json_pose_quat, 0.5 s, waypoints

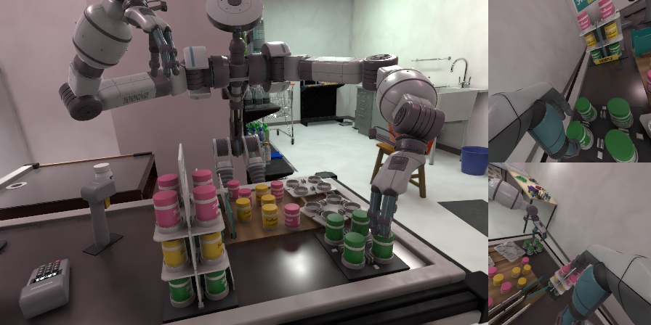R 599 -302 488, 0 0 -100, 91 41 0, 119, tips 21 -14 152, 30 130 154, 6 130 155. L 923 176 106, 0 -2 -100, -61 79 -2, 54, tips 21 -21 153, 30 -95 155, 6 -95 155. Camera 1427 -242 469, -93 17 -31, 20 98 -7
{"right": {"position": [0.599, -0.302, 0.488], "rotation": [0.000, 0.542, 0.840, -0.001], "gripper": 0.119, "thumb": [0.021, -0.014, 0.152], "index": [0.030, 0.130, 0.154], "middle": [0.006, 0.130, 0.155]}, "left": {"position": [0.923, 0.176, 0.106], "rotation": [0.001, 0.325, -0.946, 0.008], "gripper": 0.054, "thumb": [0.021, -0.021, 0.153], "index": [0.030, -0.095, 0.155], "middle": [0.006, -0.095, 0.155]}}

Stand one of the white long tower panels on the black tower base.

{"left": {"position": [0.886, 0.148, 0.115], "gripper": 0.035, "thumb": [0.021, -0.032, 0.153], "index": [0.030, -0.084, 0.155], "middle": [0.006, -0.084, 0.155]}}
